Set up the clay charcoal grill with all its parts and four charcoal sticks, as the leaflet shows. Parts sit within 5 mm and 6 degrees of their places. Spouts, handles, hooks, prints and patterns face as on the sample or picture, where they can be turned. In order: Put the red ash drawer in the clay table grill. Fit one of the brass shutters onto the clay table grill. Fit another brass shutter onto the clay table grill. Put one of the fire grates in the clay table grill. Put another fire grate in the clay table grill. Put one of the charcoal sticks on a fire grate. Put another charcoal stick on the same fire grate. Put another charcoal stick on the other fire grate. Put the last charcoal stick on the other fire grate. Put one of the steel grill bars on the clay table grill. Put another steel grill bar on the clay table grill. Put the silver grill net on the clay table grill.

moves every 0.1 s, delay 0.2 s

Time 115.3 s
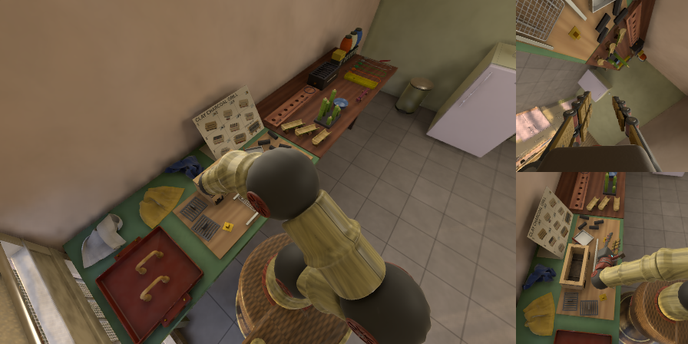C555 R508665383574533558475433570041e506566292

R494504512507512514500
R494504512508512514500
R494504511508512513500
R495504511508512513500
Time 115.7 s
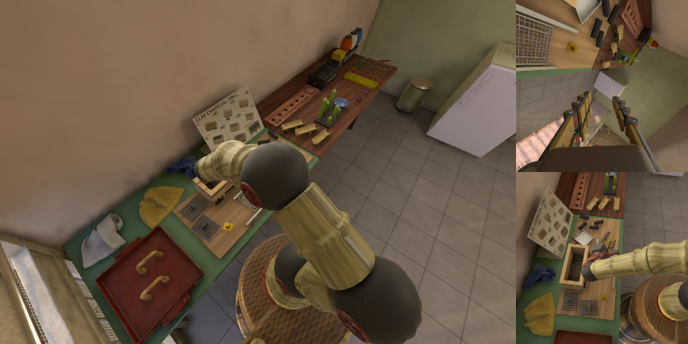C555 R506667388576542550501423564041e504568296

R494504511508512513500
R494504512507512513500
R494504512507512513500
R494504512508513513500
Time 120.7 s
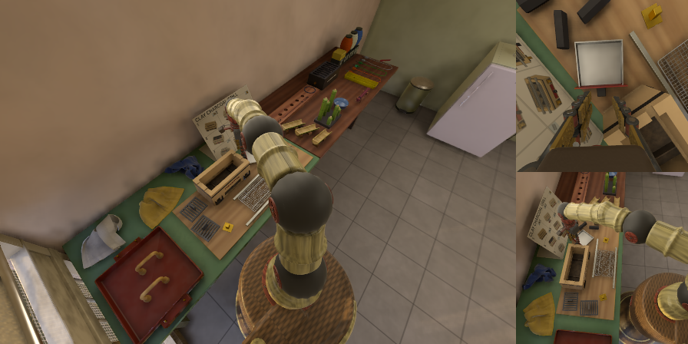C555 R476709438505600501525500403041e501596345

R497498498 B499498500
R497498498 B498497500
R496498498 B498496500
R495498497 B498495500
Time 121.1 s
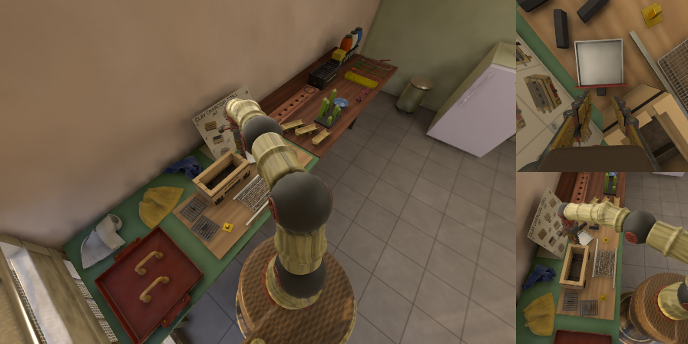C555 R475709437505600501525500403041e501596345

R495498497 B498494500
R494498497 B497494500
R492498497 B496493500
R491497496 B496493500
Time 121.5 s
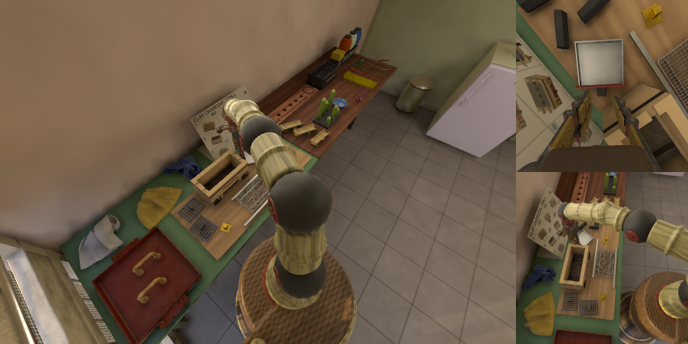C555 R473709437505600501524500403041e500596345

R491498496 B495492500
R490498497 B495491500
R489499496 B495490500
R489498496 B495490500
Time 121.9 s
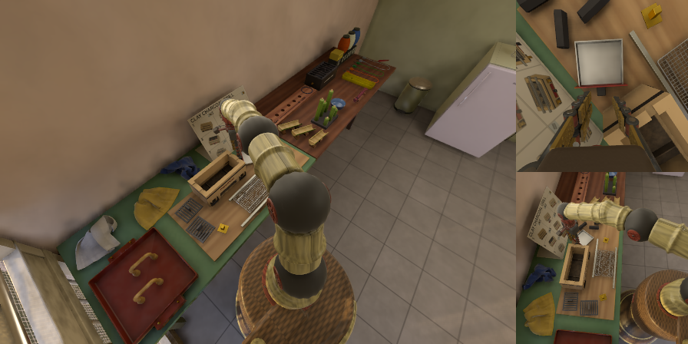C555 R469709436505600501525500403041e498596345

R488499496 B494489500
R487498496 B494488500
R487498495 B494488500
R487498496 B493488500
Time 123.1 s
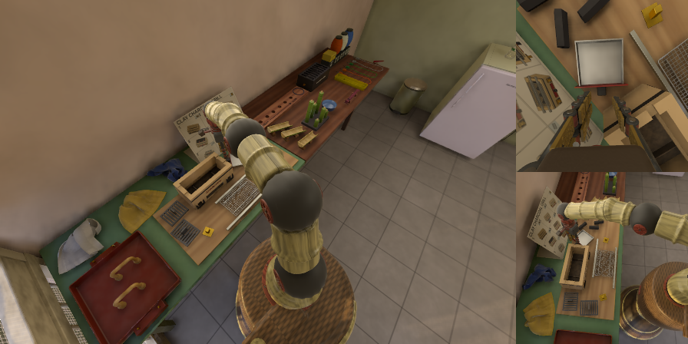C555 R452709432505600501525500403041e490597344

R482497495 B492484500
R483498495 B491484500
R483499494 B491484500
R483498494 B491483500
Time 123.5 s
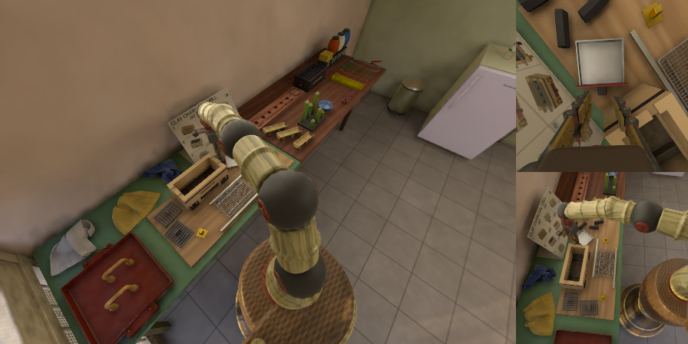C555 R445708431505600501525500403041e486598344

R483497495 B492483500
R483499495 B492484500
R482499495 B492484500
R482499495 B491484501
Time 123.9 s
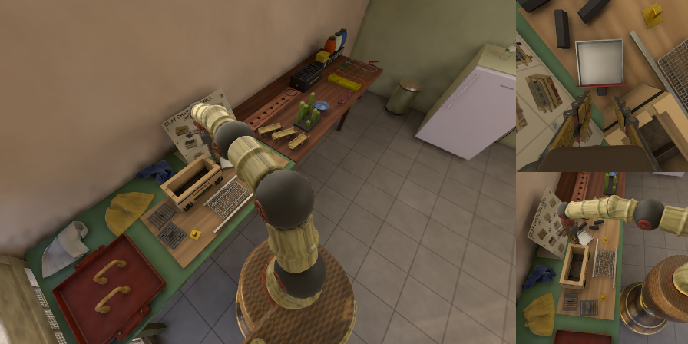C555 R437708429505600501525500403041e482599344

R483497495 B491484501
R484498494 B491484500
R484498495 B492484500
R484498496 B492484500
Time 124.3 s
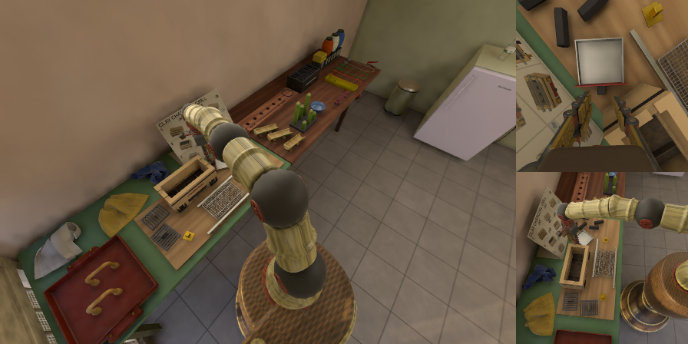C555 R430709427505600501525500403041e479600344

R483499496 B492485500
R484499496 B492485500
R485498495 B493485500
R486498495 B493486500
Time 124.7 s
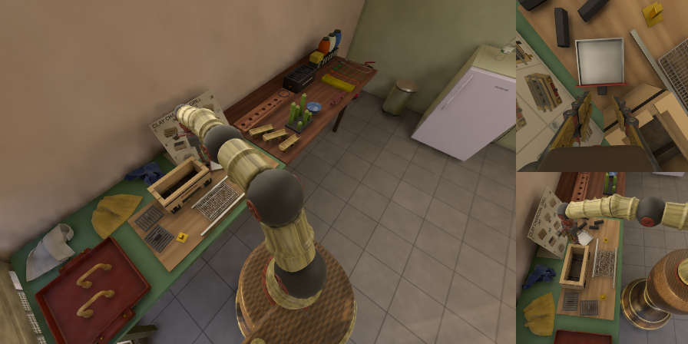C555 R423709426505600501525500403041e475602344

R486498496 B493486500
R486498496 B493487500
R487498496 B493487500
R488498496 B493488500
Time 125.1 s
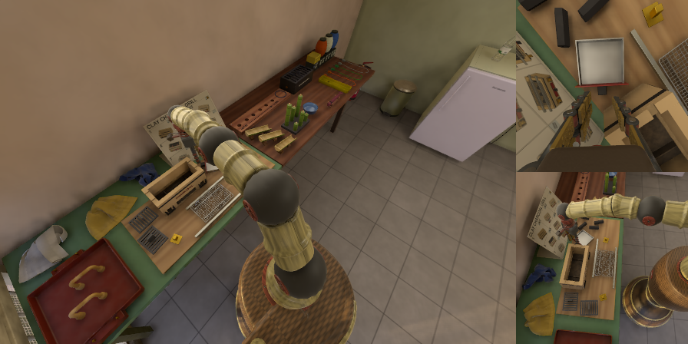C555 R417709425505600501525500403041e472603344

R488498496 B494488500
R489498497 B494489500
R490499497 B495489500
R491499496 B495490500
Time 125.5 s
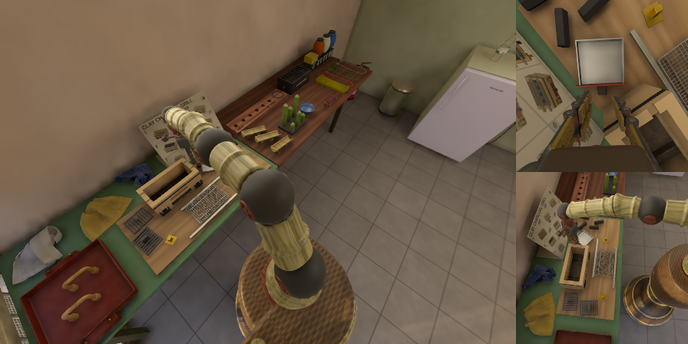C555 R411708424505600501525500403041e469605344

R491498497 B495491500
R492498497 B495492500
R492497497 B496492500
R494498497 B497493500
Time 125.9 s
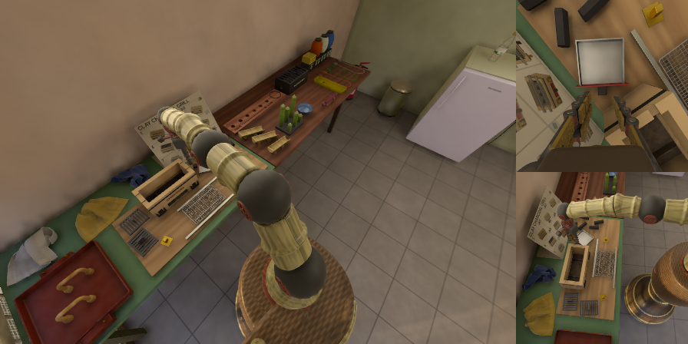C555 R407709422505600501525500403041e467606344

R495499498 B497494500
R495499499 B497495500
R495497499501500500500 B497495500
R497497498 B498496500
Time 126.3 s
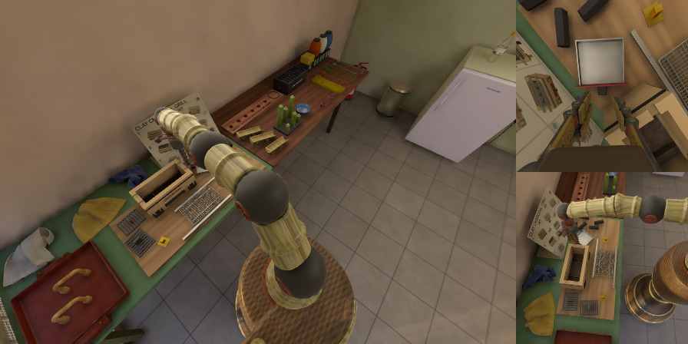C555 R404709422505600501525500403041e465607344

R499498498 B499497500
R499499499 B499498500
R499499499
hold
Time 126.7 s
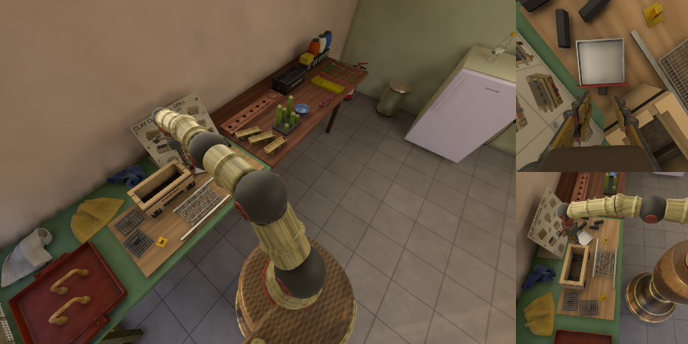C555 R402708422505600502525501403041e464608344

hold
hold
hold
R502504499
R502511499
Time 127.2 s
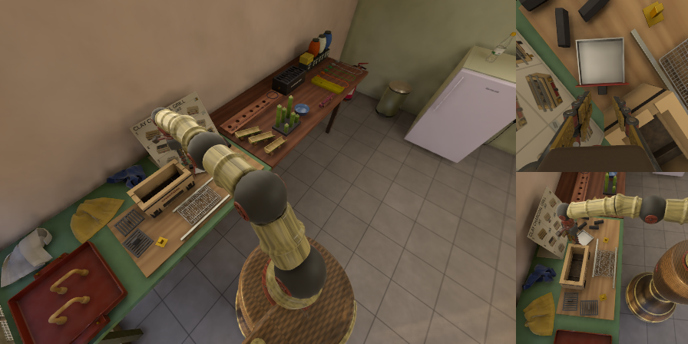C555 R402709421505600502525501403041e464608343

R502520498499499501500
R502525499
R502525499
R502521499
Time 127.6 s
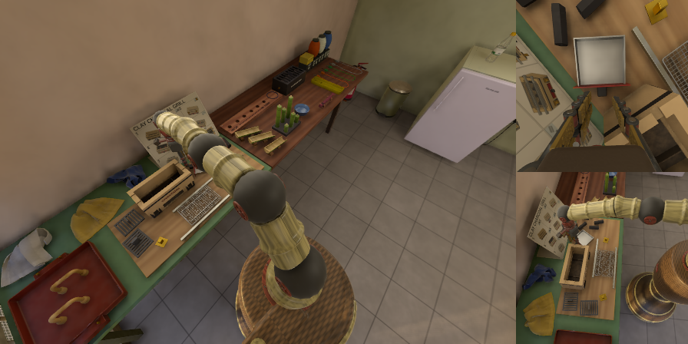C555 R402713421505600502525500403041e464610344

R501512499
R502506499
hold
hold
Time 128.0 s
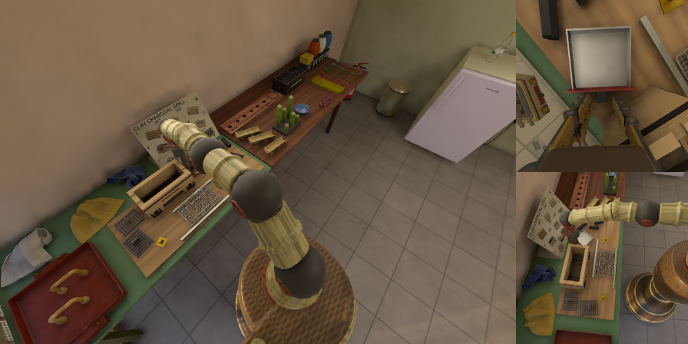C555 R402723421505600501525500403041e463615345

hold
hold
hold
R503498500
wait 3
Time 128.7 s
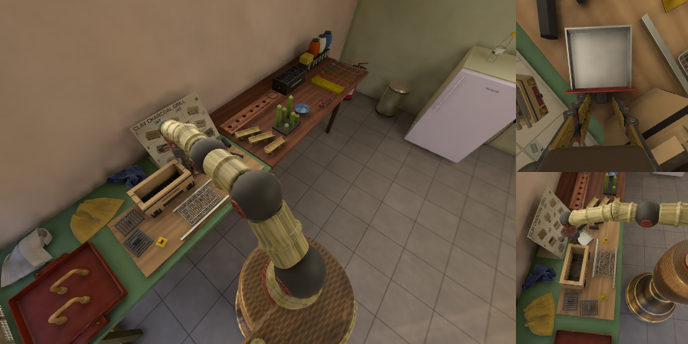C555 R402723421504600501525500403041e463616345

R501498500500500500468
hold
hold
R502498499
hold
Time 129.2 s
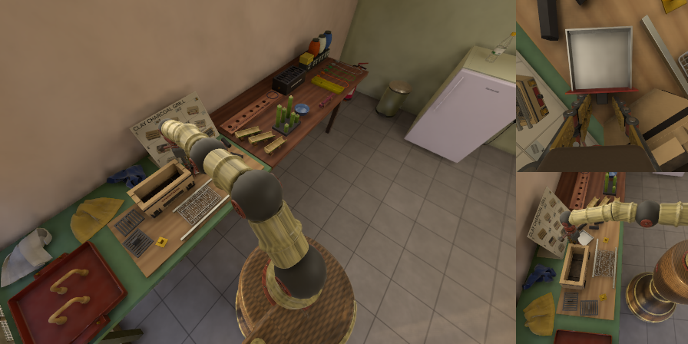C555 R403723421504600501525500403040e463616345

hold
hold
hold
hold
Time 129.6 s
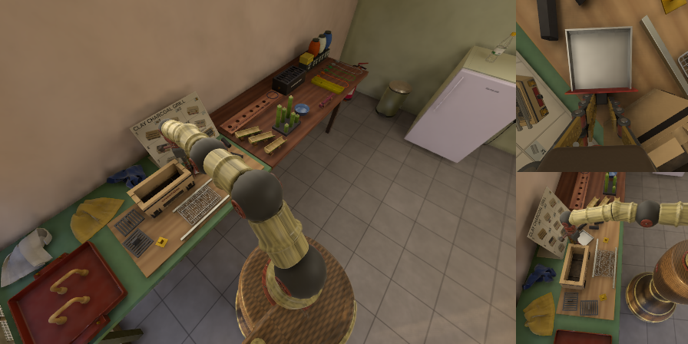C555 R403723421504600501525500403022e463615345

R501495499
R501490499
R501481500
R502473500
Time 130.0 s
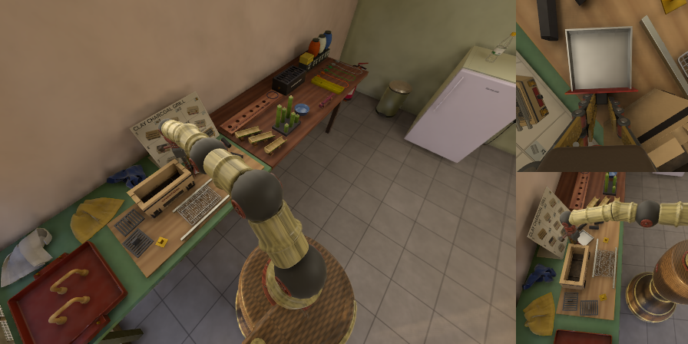C555 R403723421504600501525500403022e464615345

R501462500
R501453500e501486499
R501447499500499500500e501484498
R502446498e501484498
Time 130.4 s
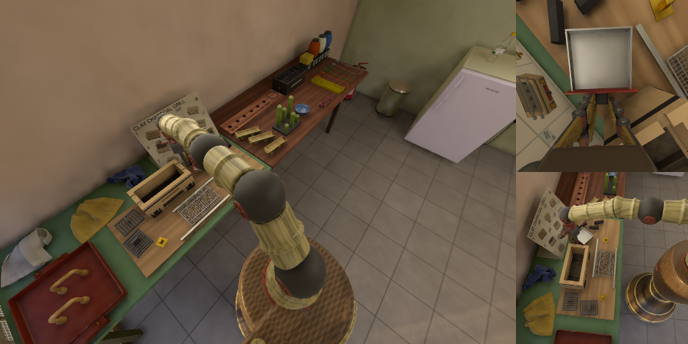C555 R403714421504600501525500403022e465609344

R502450496500496499500
R503459492499493499500
R505472486499489500500
R506481482499486500500
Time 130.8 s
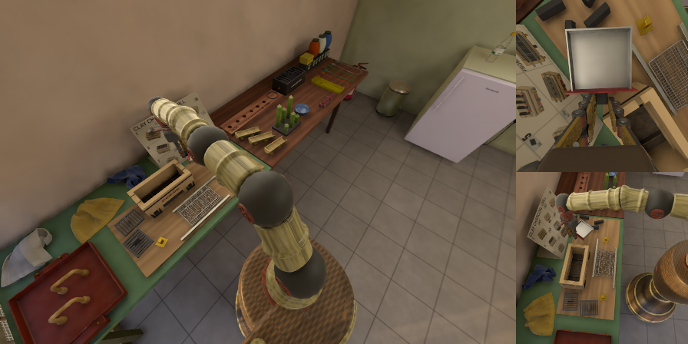C555 R403693421504600502528501404022e467599341

R508490478499483500500
R508495477499481500500
R508498476499480500500
R508498475499480500500
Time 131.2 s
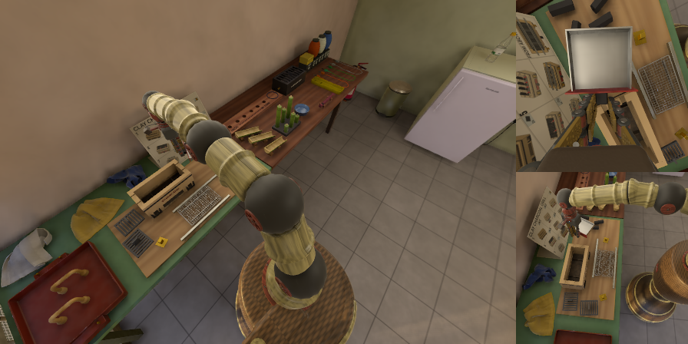C555 R405685414503600502546500411022e470591335

R508497475499480500500
R509497475499480500500
R509497476499480500500
R508498476499480500500
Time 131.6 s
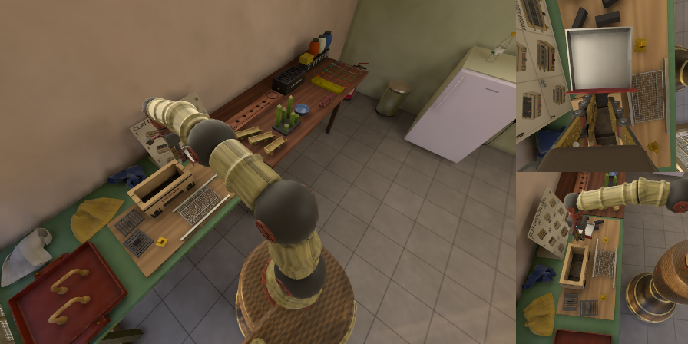C555 R407685404502600502569500428022e474584329

R508498476499480500500
R508498475499480500500
R508497475499481500500
R508497476499481500500
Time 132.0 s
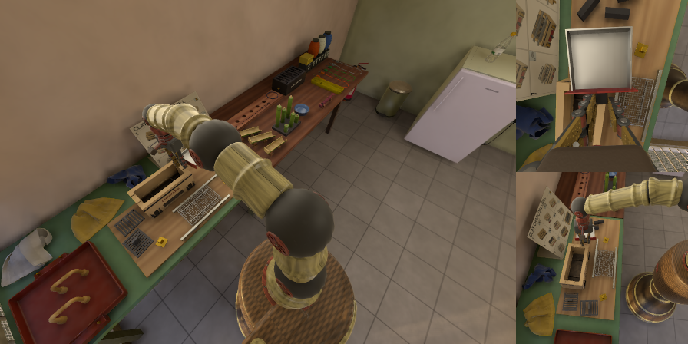C555 R410685394502600501587499451022e477579322

R509498476499480500500
R509498476500480500500
R509498476500480500500
R508497476500480500500
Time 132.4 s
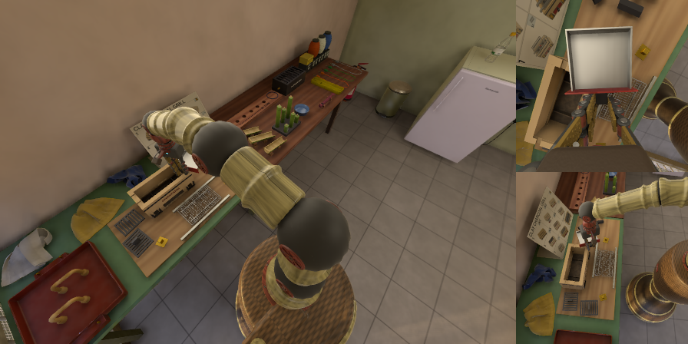C555 R412685384501600501597500477022e481575316

R508497476499480500500
R508497476499480500500
R508498476500480500500
R508498475500480500500
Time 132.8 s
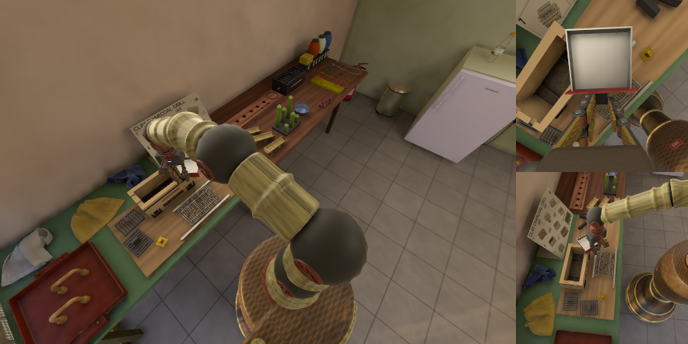C555 R415685374500600501600500506022e485571310

R508497475500481500500
R508498476500481501500
R508498476500480501500
R509498476499480500500
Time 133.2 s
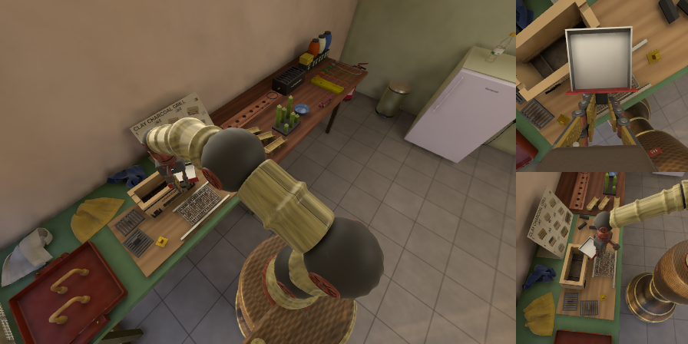C555 R417685364500600501594500534022e489568303

R508498476499480500500
R508501477500481500500
R507508480500484501500
R506517484500487500500
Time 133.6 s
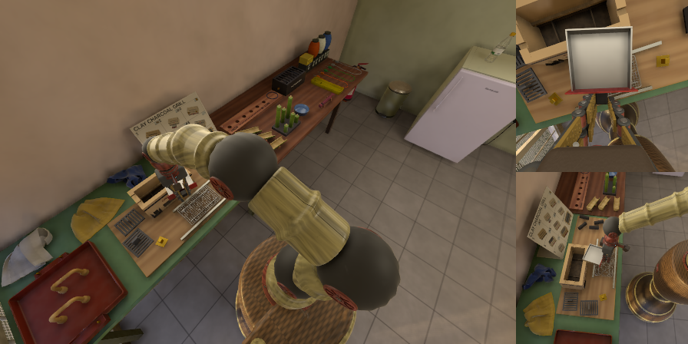C555 R420685355499600501581500559022e493565298

R505530489500491500500
R503539493500494500500
R502546497
R500546500
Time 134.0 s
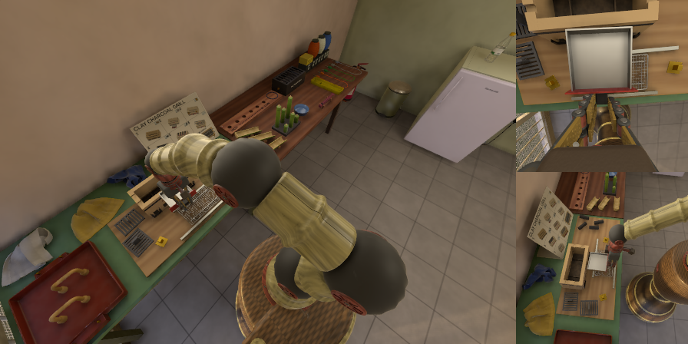C555 R421693348499600501568500574022e493566296

R500540502
R499530502
R499519502
R499509502
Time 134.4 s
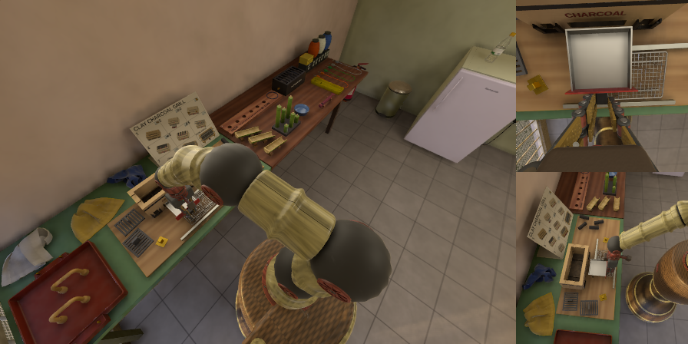C555 R422712347500600500566500575022e486574301

R500503501
Re501505499
R501498500500500501500
hold
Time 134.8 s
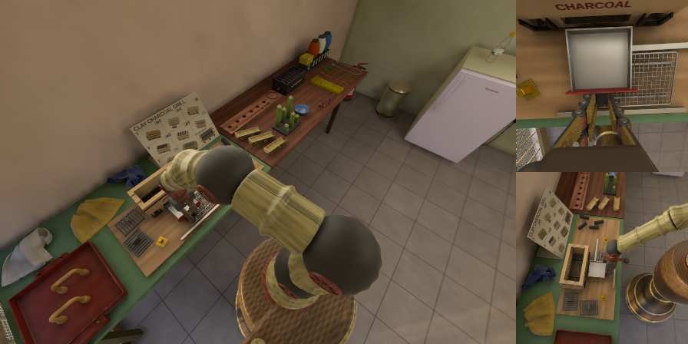C555 R421718348499600501566500575022e484577303

hold
hold
hold
hold
hold
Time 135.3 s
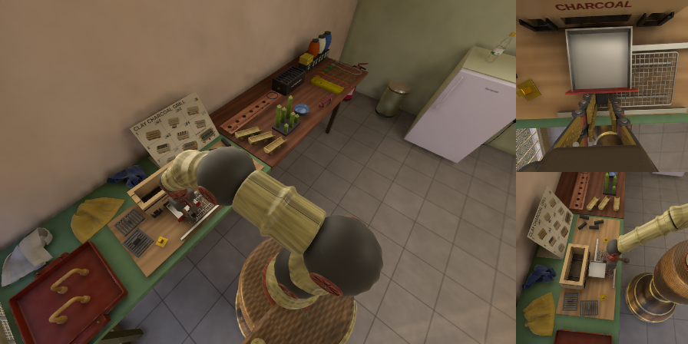C555 R421718348499600500566501575022e484578303

hold
R500499501501500501500
R498500502
R495501503501500501500
R492501505501500501500
R492501506
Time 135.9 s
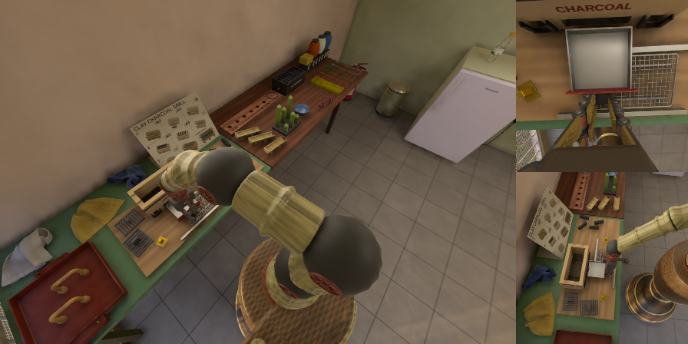C555 R420719349498600501566500575022e483578303

R492500506
R493499507501500501500
R493499507
R493498507
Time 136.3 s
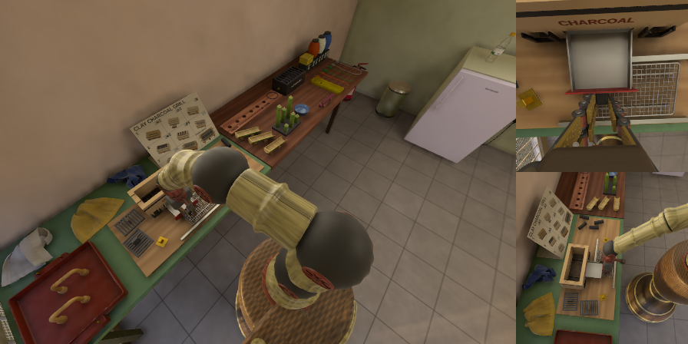C555 R416720351498600502566500575022e481580305

R493498507
R493498507
R493499507501500501500
R493498507
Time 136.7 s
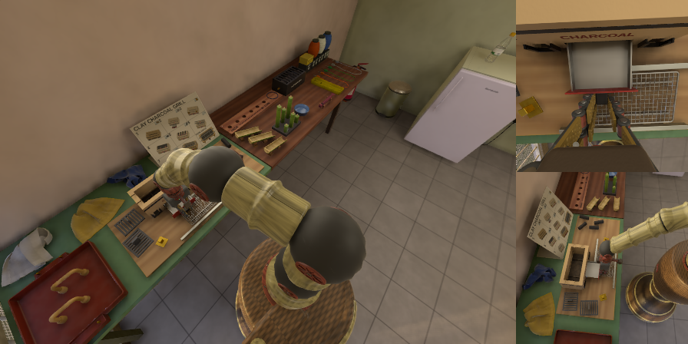C555 R413720354497600502566500575022e479582306

R493498507
R493498507
R493499507
R494499507
